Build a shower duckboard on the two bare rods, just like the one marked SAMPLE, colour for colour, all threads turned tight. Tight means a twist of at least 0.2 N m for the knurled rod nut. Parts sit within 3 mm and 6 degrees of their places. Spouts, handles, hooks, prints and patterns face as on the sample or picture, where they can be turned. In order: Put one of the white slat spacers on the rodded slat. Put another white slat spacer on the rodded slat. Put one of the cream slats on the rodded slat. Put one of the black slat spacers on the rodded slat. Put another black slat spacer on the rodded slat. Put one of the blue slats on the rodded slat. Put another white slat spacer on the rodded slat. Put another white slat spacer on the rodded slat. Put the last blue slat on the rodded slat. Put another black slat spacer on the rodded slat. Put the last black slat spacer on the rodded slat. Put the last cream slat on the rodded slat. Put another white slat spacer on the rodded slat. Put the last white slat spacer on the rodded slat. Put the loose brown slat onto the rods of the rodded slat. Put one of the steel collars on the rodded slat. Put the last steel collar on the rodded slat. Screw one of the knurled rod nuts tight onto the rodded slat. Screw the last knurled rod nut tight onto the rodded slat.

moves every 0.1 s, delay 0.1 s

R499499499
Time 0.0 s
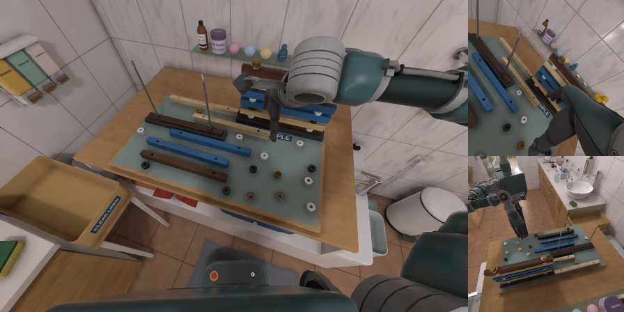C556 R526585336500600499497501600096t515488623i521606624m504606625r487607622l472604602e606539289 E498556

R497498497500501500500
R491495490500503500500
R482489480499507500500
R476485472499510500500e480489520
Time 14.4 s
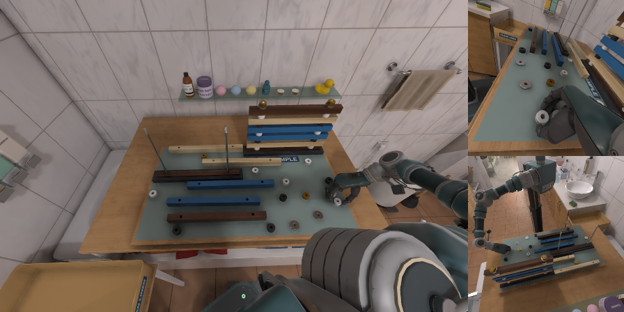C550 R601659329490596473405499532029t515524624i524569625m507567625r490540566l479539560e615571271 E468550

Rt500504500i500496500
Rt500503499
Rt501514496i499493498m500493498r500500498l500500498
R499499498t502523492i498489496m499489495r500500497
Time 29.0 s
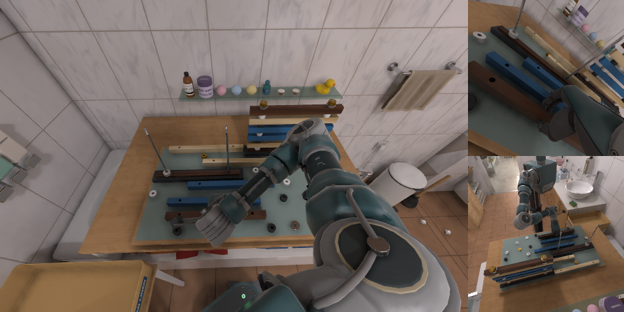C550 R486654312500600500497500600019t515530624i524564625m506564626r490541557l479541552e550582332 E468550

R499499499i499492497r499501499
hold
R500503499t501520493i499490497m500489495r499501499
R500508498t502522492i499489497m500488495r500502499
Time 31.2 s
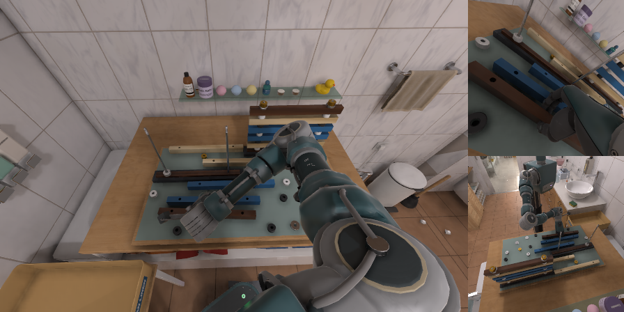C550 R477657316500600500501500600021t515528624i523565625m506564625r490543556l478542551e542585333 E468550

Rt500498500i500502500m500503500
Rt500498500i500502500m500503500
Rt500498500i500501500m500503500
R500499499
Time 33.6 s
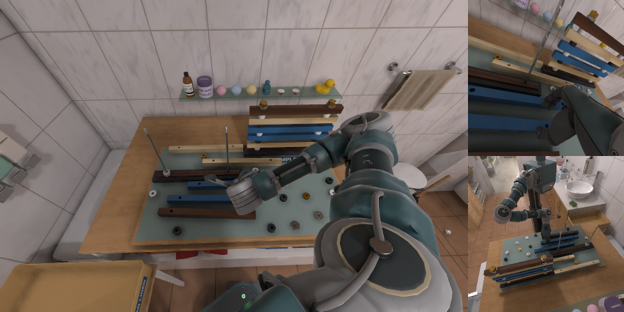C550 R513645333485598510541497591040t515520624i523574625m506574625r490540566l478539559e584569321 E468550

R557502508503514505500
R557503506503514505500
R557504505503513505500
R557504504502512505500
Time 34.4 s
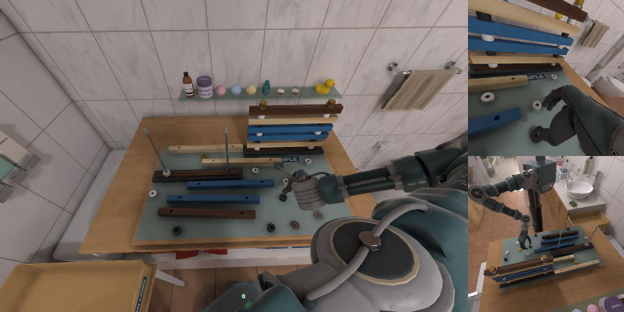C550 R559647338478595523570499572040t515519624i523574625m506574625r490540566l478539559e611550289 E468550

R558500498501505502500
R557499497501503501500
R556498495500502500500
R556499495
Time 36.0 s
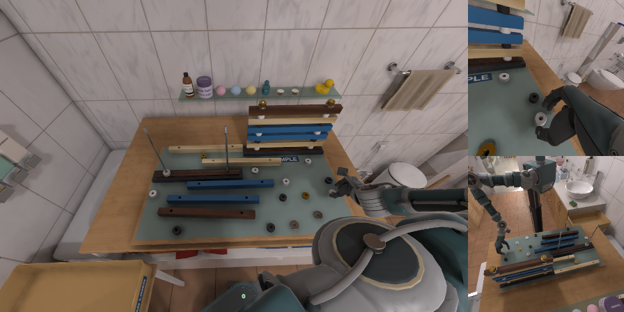C550 R600657337477594525574500568040t515519624i523574625m506574625r490540566l478539559e616543271 E468550

R499511500
hold
hold
Rm500500501
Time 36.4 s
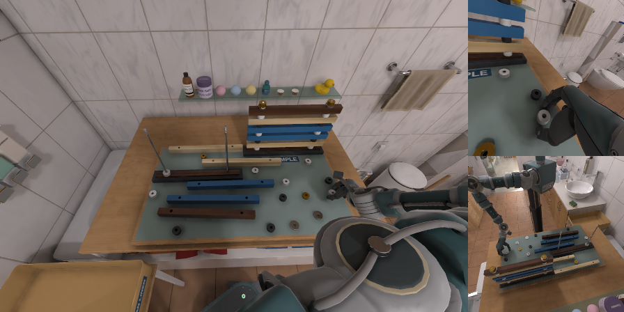C550 R600659337477594526574500568040t515519624i523574625m506574625r490540566l478539559e616545273 E468550

Rt500503500i500498500m500498501
Rt500505500i500492500m500493500
Ri500490500m500490500
Rt500504500i500495500m500495500
Rt500503500i500497500m500496500
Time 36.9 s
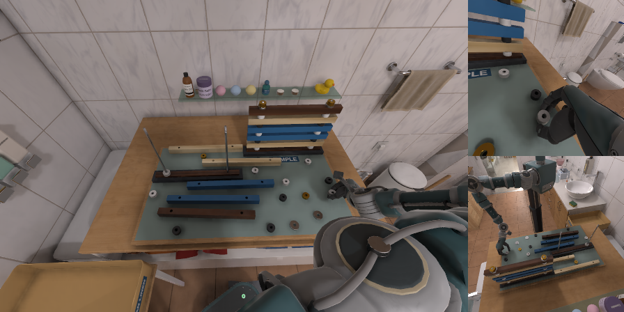C550 R600659337477594526574499568027t515524624i523566625m507567625r490540566l478539559e616545272 E468550

Rt500504500
Rt500504500
Rt501513497i499494498m499494498r500500499l501500499
Rt503525491i498487495m499488495r500500497l501500497
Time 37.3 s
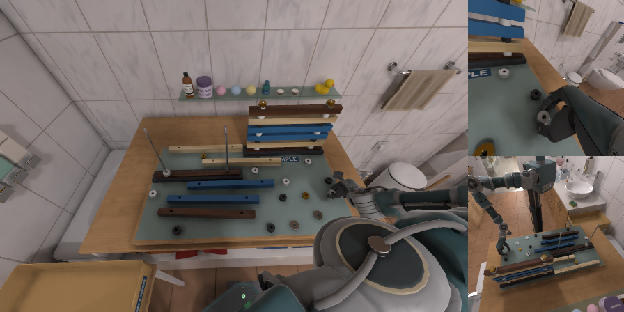C550 R600659337477594526574499568022t515528624i523565625m507566625r490540566l479539559e616545272 E468550

Rt503527489i498486495m499486494
R498498499t502523492i499488497m499488496r500500497l501500497
R493485501500499500500t501519494i499489497m499489497r500500497
R486470504t500516495i499490497m500490497r500500497l500500498
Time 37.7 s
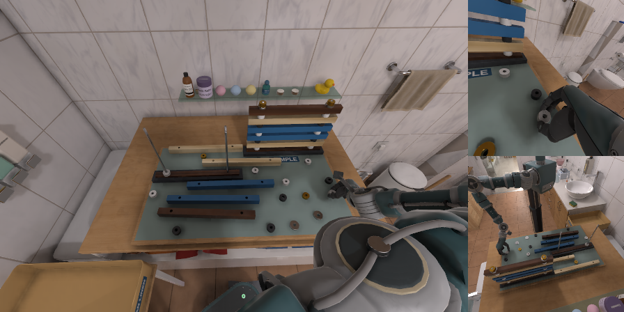C550 R599658337477594525573500568019t516530624i524563625m506565625r490540562l479540555e616544271 E468550

R473461509500497500500t500510497i499495498m500494498r500500497l500500498
R462461514500496500500t499507498i499496499m500496498r500500497l500500498
R455464518500494500500t500506499i499497500m500497499r500501497l500501498
R453467518500493500500t500507499m500496499l500501498
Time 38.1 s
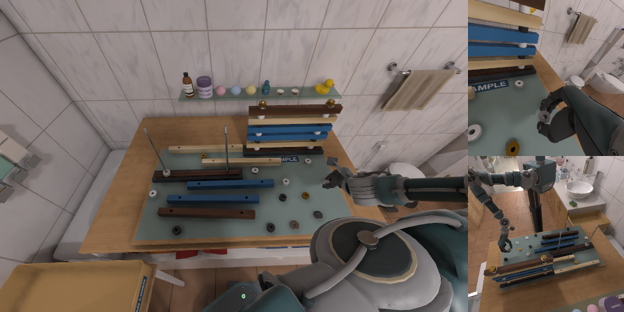C550 R586642342476594524570500572021t515528624i524563625m506565625r490540558l479540553e615536271 E468550

R452468517500491500500t500510498i499496499m500494499
R452467515501489501500t500510497m500494498r499501499l500501499
R453465514501487501500i499495498m500494498
R454464513500486500500t500508498i500496499m500495498r500502499
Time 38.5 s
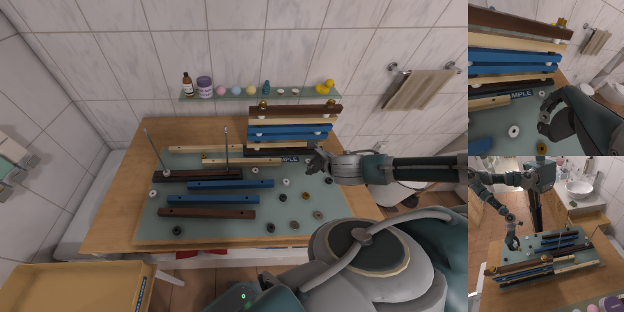C550 R567629348472594520558500581020t515528624i523563625m506565625r490541557l478541551e614534274 E468550

R454464513500485500500
R454463512500484500500t500510498m500494498
R455462512501482501500i499496499
R455462511501482501500t500509498
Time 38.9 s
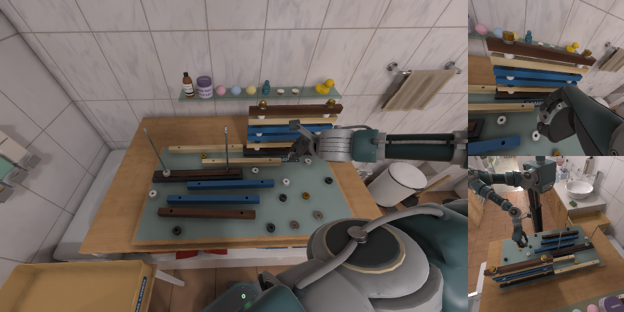C550 R549614353469594513538500592020t515528624i524562625m506565625r490543556l478541551e613533278 E468550

R455462511501482501500t500508498m500495499
R454462510500481500500t500507499i499497500m500496499
R455462511500481500500t499506499r499500501l500500501
R454463511500481500500t499505499i500498499m500497499r499500502
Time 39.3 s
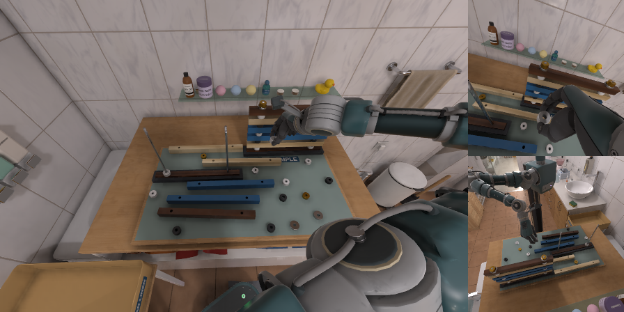C550 R530598357467594504512500599021t515528625i523563626m506565625r490543556l478541551e611537285 E468550

R453464511501481501500t500504499r500499503l501499502
R451466510501481501500t500503499i500499499m500498499r500499503l501499503
R449472509500481500500r500499503
R448481508500482500500l500499502
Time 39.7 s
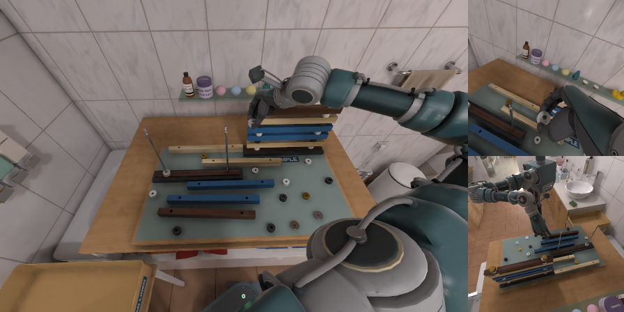C550 R511585361467594495485500599022t514527624i524563625m506565625r490541560l479540554e604552302 E468550

R458495506500487500500t500506499m500497499
R472505503501492500500t501507499i499498500m500496499
R487507499501496500500r500500499l501501499
Rr500501498
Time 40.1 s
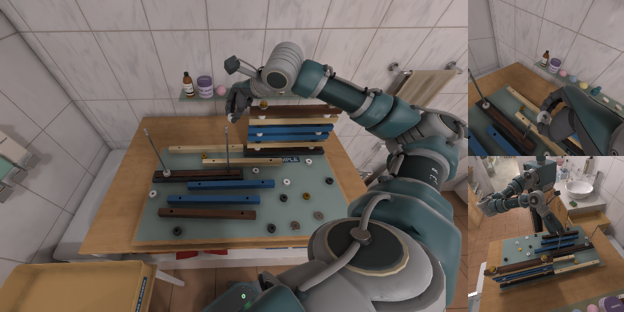C550 R499585363468594490471500596021t515528624i523563626m506565625r490541561l478540555e595562312 E468550

Rt500505499
Rt500504499m500497499
R498500499r500499501
R494500495t499503499i500499499m500498499l500499501
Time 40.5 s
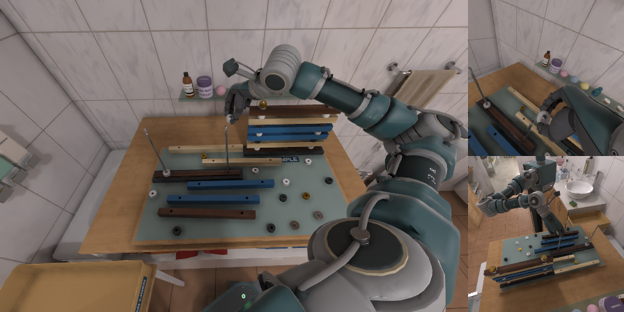C550 R498585363468594491471500596022t515527624i523563626m506565625r490542560l479541554e595562312 E468550

R490500490501500499500r500499502l500499502
R489501488502500498500i500499500
R491501490t501506499i500498500m500497499
R494502494t501508499i500497500m500495499r500500499l500501499
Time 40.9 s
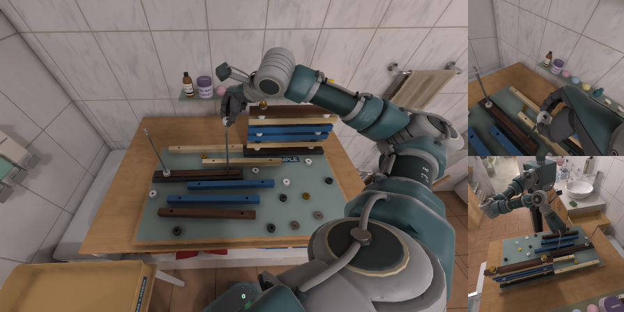C550 R495586360469595492472499596022t514527624i523563625m506565625r490541562l478540556e593564314 E468550

R498503497500500499500r500501498l500501498e500498500
R500504498t500506499m500496499r500501498e501496499
R500505499t500504499i499498499m500497499
R499508498
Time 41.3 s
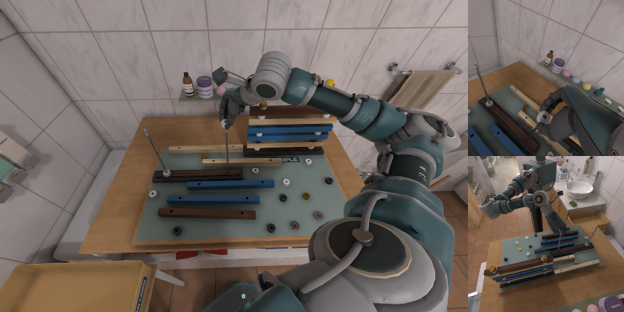C550 R495588359470595492472499596021t515527625i524563626m506565626r490542560l478541554e593564315 E468550

R499512498t500504499i500499499r500500501l501500501
R500521498t500503499m500498499
R500531498r500499502l501499502
R500541498i500499500r500499502
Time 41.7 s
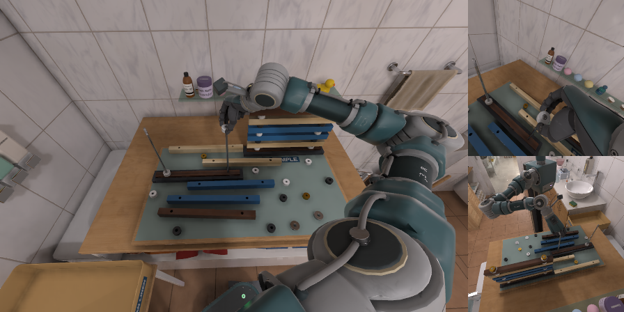C550 R495596359470595492472499596022t515527624i524563625m506565625r490541561l479540555e594565313 E468550

R499548498t500506499m500497499
R500551499i499498500r500500499l500500499
R500552498t500506499m500496499
R500552498t500505499r500501498
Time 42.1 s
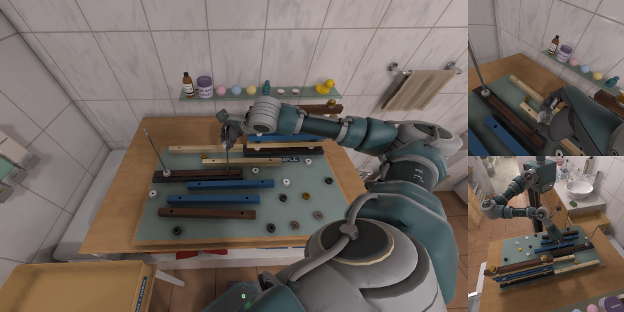C550 R495617360470595492472499596021t515527624i523563626m506565625r490541561l479540555e594569312 E468550

R499552498m500497499l500501499
R499551498
R500551497t500504499i500499499
R500547498t500503499m500498499r500499501l500500501e494516500
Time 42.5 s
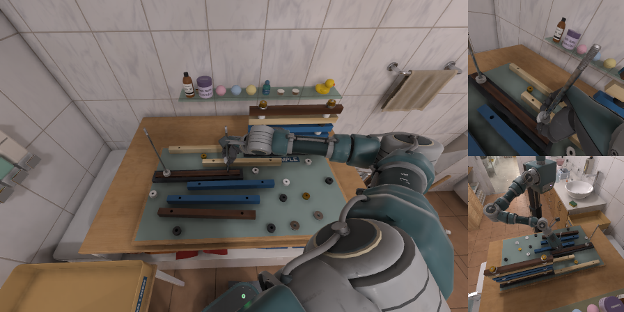C550 R494638359470595492472499596021t515527624i523563625m506565626r490542560l478540554e593577311 E468550

R500541498i500499500r500499502e494515500
R499529498t500505499i500498500m500496499
R500520497t500507499i500497500r500500499
R500509498m500495498l501500499
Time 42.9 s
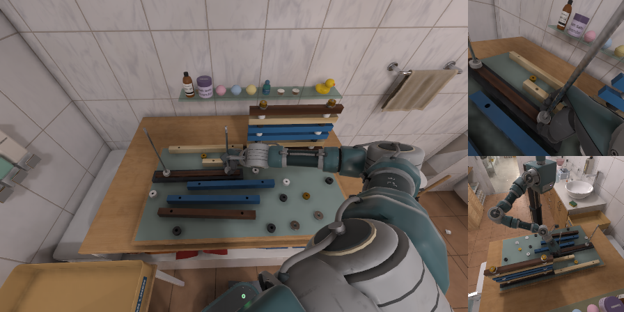C550 R494651359470595492472499596021t515528624i524563626m506565626r490541562l478540555e590582311 E468550

Rr500501498l501500498
Rt500505499m500496499
Rt500504499i499498499m500497499
Rt500503499l500500501
Rt500501500i500499500m500499500l500500501
R500500499t500499500i500501500m500501500
Rt500499500
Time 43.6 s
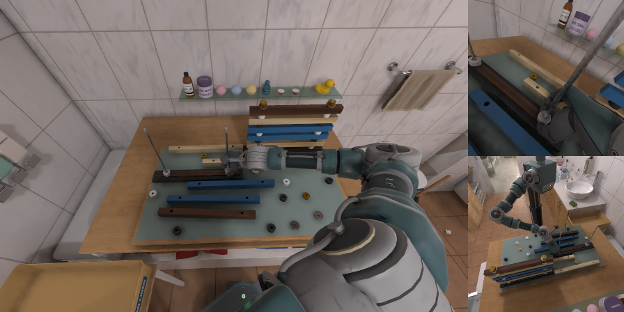C550 R495652359470595492472499596023t515526624i524563626m506566625r490542560l479540554e590582311 E468550

Rt500498500i500502500m500502500
Rt500498500i500503500m500503500
Rt500495500i500507500m500506500r500499501
Rt500495500i500509500r500500502l500499502
Ri500506500m500504500r500500502l500499504
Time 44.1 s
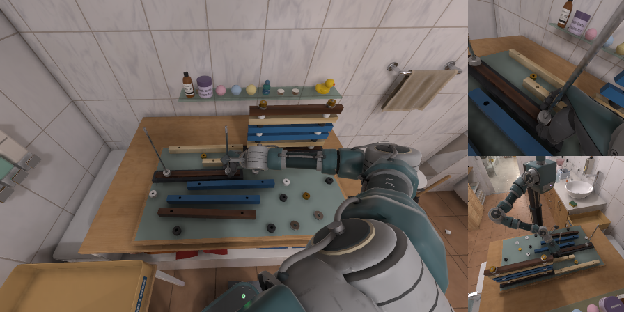C550 R495652359470595492472499596034t514522624i524571626m506572625r491541561l479540555e590582311 E468550

Rr500500502
Rr499500502
Rr499500502l500500501
Rr500500502l500500501
hold
R501497500500499500500r500500501l501500501
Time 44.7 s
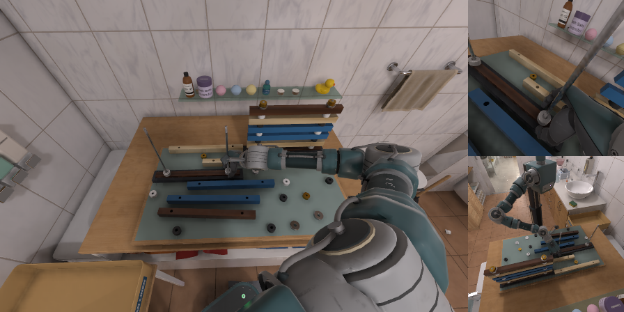C550 R495652359470595492472499596038t514520624i524573626m506574625r490541564l478539559e590582311 E468550

R509487505501497499500r500499501
R516476512502494499500
R511466519503489498500r500499501
R499463522504484496500
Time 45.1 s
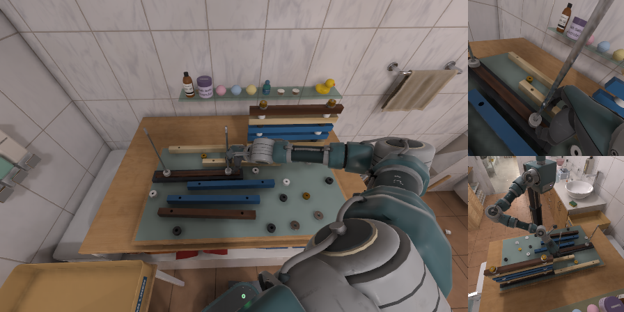C550 R499644364472596492464497593038t514520624i524573626m506574625r490540566l479539560e593575311 E468550

R487464523504481495500
R480469522504480495500
R475474521504480496500
R471479521505480496500
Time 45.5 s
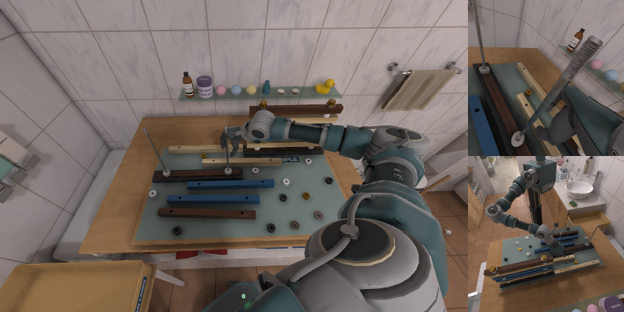C550 R492631374481598490440496580038t514520624i524573626m506574625r490540566l479539560e587575317 E468550

R465486523505481496500
R458494524505481496500
R455504523505481495500
R456512519505481495500
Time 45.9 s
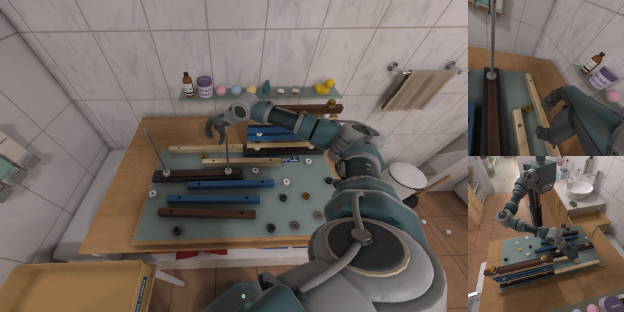C550 R477628384489599492420496560038t514520624i524573626m506574625r490540566l479539560e569580326 E468550

R464519512505481496500
R474524505505481496500
R485530498505481496500
R491533494505481496500
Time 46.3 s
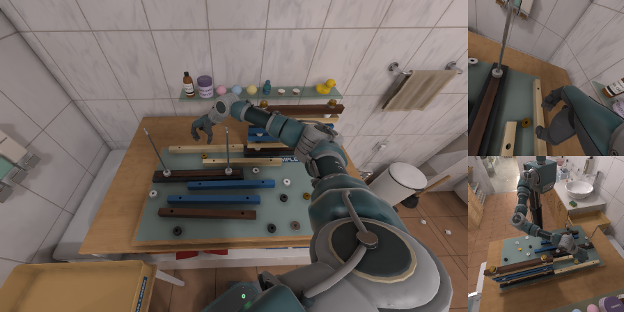C550 R466638387496600496407498536038t514520624i524573626m506574625r490540566l479539560e553585330 E468550

R495532493504485496500
R496526495504489497500
R498516497
R499506498501498500500
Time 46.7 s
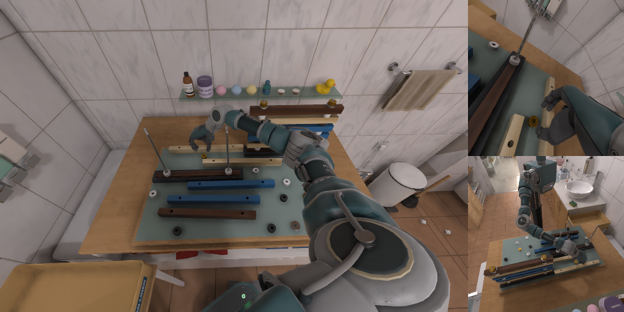C550 R464649386500600500402500520038t514520624i524573626m506574625r490540566l479539560e548590329 E468550

hold
hold
R502511498
R503523497e496507497
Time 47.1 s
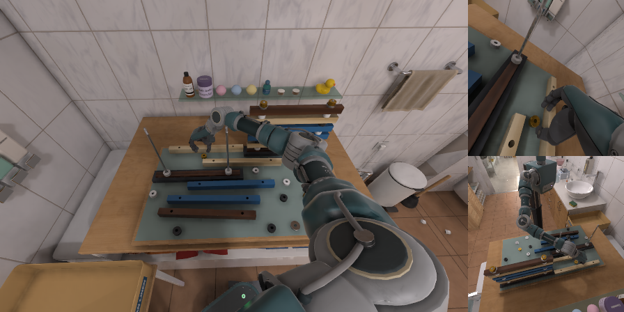C550 R464650386500600500402500520038t514520624i524573626m506574625r490540566l479539560e548591329 E468550

R503527497
R501519498
R499510498
R499503498
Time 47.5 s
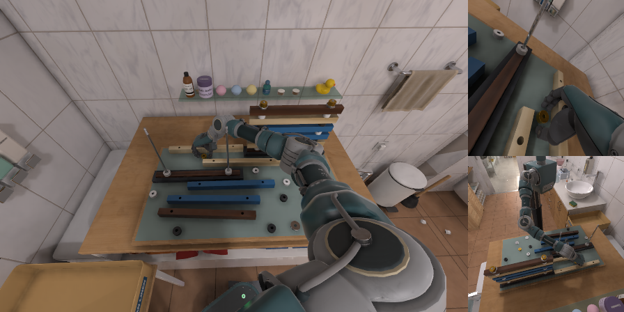C550 R465659386500600500402500520038t514520624i524573626m506574625r490540566l479539560e546593328 E468550

R500499498
hold
Rt501503500i500496500m500497500
Rt501509500i500494500m500491500
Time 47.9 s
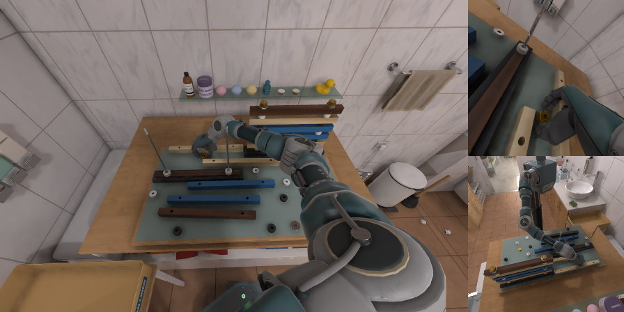C550 R465659386500600500402500520037t515521624i524572626m506573625r490540566l479539560e546594328 E468550

Rt500510500i500494500m500495500
Rt500504500i500494500m500494500
Rt500501500i500497500m500498500
Rt501513496i499493498m500492497r500500499l500500499
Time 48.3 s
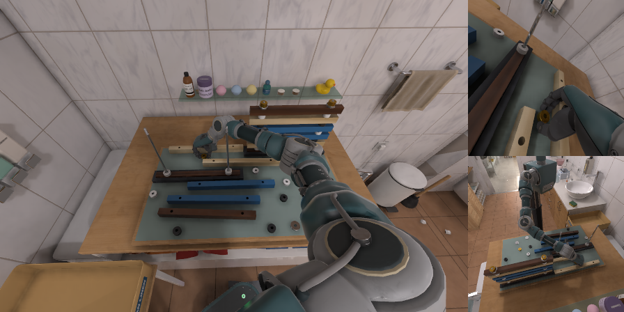C550 R465659386500600500402500520022t515528624i524565626m506566626r490540566l479539560e546594328 E468550

Rt503526491i498488496m499487495r500500497l500500497
Rt503529488i498486495m499485493
R500496499t502525490i498488496m499486494r500500497l501500497
R499482499t502523491r500500497
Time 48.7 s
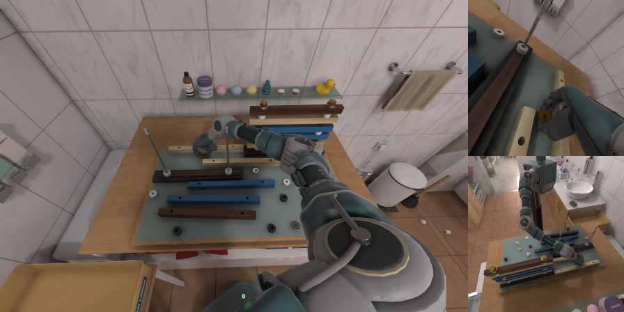C550 R465659386500600500402500520017t516532623i523563625m506565625r490540563l479539557e546593328 E468550

R498465499t501520493i499489497m500487495r500500497l501501498
R496450499t501518494i499490497m500488496r500500497l500500498
R494443498t500516495i499492497m500490496l500500498
R490441494t500513496i499494498m500492497r500501497l500500498e504476509
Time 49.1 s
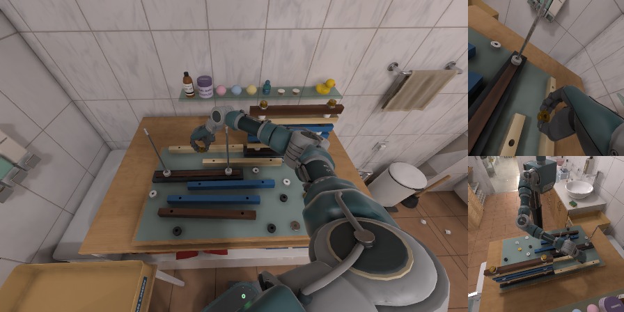C550 R464642386500600501402500520017t515531624i524562625m506565625r490540559l479540554e550587330 E468550

R487446486t500511497i499495499m500493498l500501498
R482459471t500510497i499496499l500501498
R477473457i499496499r499501499
R475486448t500509498m499493497l500501499
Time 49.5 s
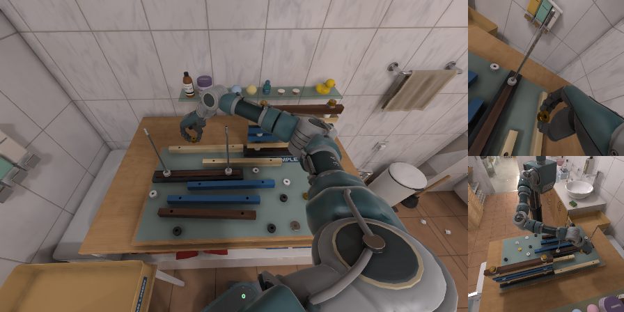C550 R457625376500600501402500520018t515530624i524563625m507565626r490541557l478541552e552581332 E468550

R475494445t500508498i500497499m499494497r500501499
R475501444r500502499
R475504444t500510497e493506499
R475508445t500511497i499497499m500494498e489508499
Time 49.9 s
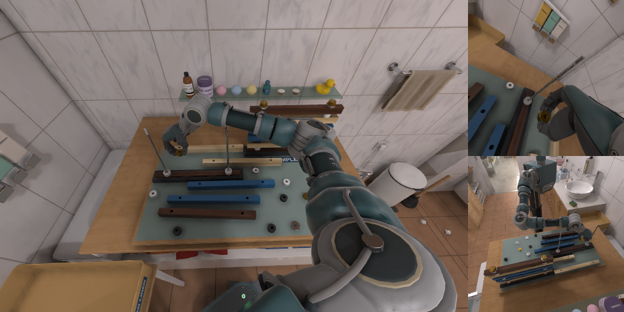C550 R447624354500600501402500520018t515530624i524563625m506564625r490543556l478542551e550583332 E468550

R475510446499500501500t500512497i499496499m500493498e486511498
R475515446t501513496i499495498m500492497
R475518448
R475522449500499500500i499495499
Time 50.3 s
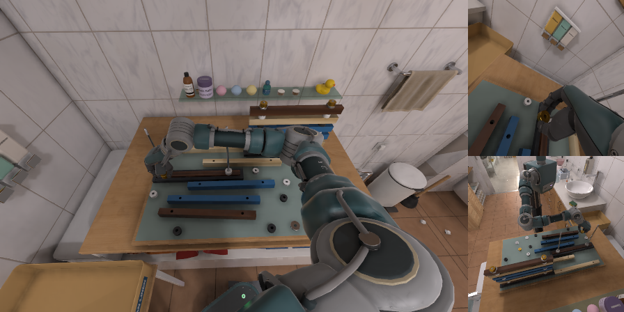C550 R437630333500600500402500520018t515531624i524563625m506565625r490543556l478542551e543589331 E468550

R476525451i499495499
R476529454t501514496m500491497
R477533456i499494498
R478536459t500513496m500492497
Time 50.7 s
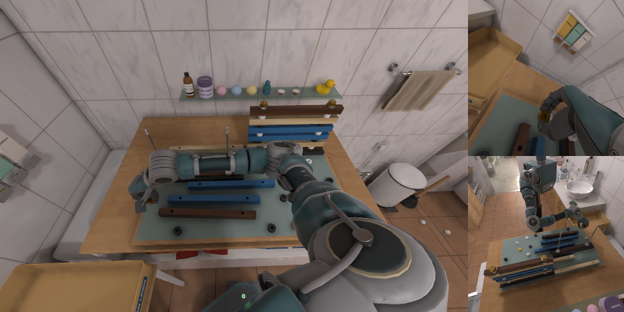C550 R428642314500600500402500519018t515531624i524563625m506565626r490543556l478542551e533599326 E468550

R481538463t500512497i499495499e478523483
R486534474e485518486
R492527485e492513490
R497515493t500511497i500496499m500493497
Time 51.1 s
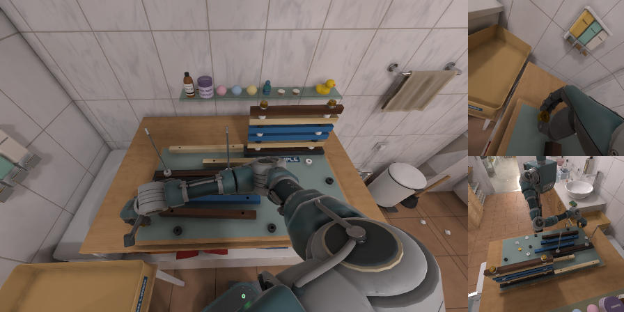C550 R422656304500600500402500520018t515530624i523562625m506565625r490543556l478542551e526607320 E468550

Rt500509498i500497499m500494498
Rt500508498i500498499m500495498
Rt500507498
R500500499t500507498i499499499
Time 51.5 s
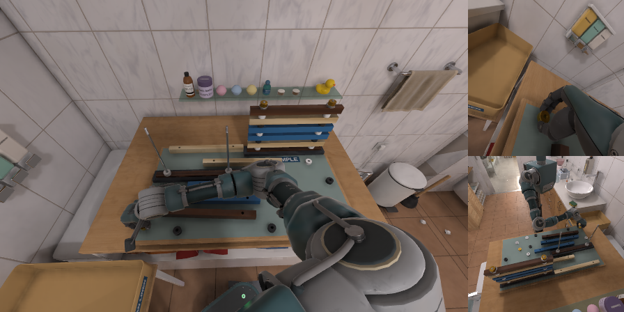C550 R422657303500600500402500520019t515530624i524563625m506565625r490543556l478542551e526607319 E468550

R500505499
R500510499t500510497i499497499
R500508499t501513496i499495499m500492497
Rt501515496i499494499m499491497
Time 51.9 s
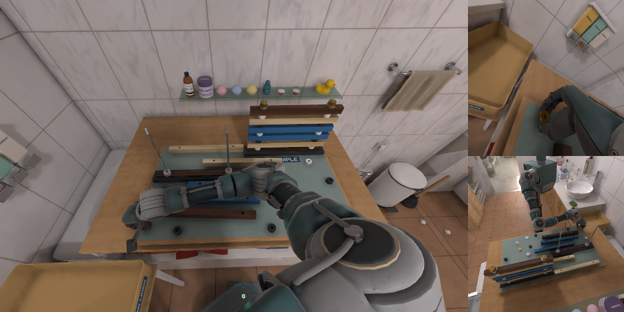C550 R422660303500600500402500519018t515531624i523563625m507565625r490543556l478542551e526608318 E468550

Rt501515495m499491496
hold
Rt501511497i500496499m500493498
Rt500503499i500499499m500498499
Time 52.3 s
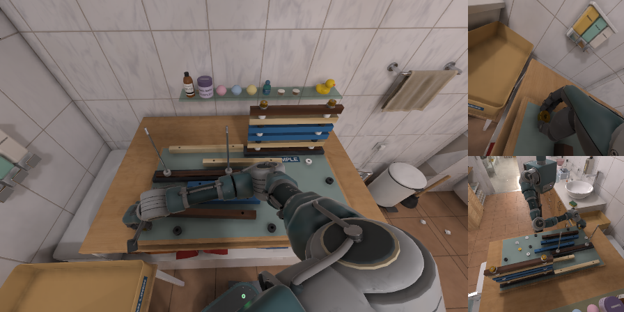C550 R422660303500600500402500520018t515531624i523563625m506565625r490543556l478542551e526608318 E468550

Rt500499500i500501500m500501500
Rt500499500i500501500m500501500
Rt500499500i500502500m500502500
Rt500498500i500503500m500502500
